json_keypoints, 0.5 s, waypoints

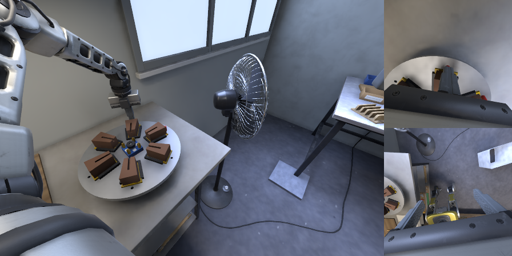R 373 -151 1287, 0 0 -100, 0 -100 0, 110. L 439 519 974, 0 1 -100, 70 -72 0, 0. Base. Head 28 41. Camera 112 37 1353, 67 36 -65, 47 -88 0
{"right": {"points": [372.8, -151.3, 1406.6, 373.1, -86.0, 1286.7, 373.1, -216.0, 1286.4]}, "left": {"points": [438.7, 518.4, 1093.6, 446.2, 512.0, 973.6, 432.3, 526.3, 973.6]}, "base": [0.0, 0.0, 0.000], "head": [0.490, 0.708]}

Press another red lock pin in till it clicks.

{"right": {"points": [375.5, -148.9, 1405.8, 375.6, -83.9, 1285.8, 375.6, -213.9, 1285.7]}, "left": {"points": [436.2, 520.2, 1100.8, 443.1, 513.0, 980.8, 429.1, 527.2, 980.8]}, "base": [0.1, -0.1, -0.001], "head": [0.489, 0.707]}
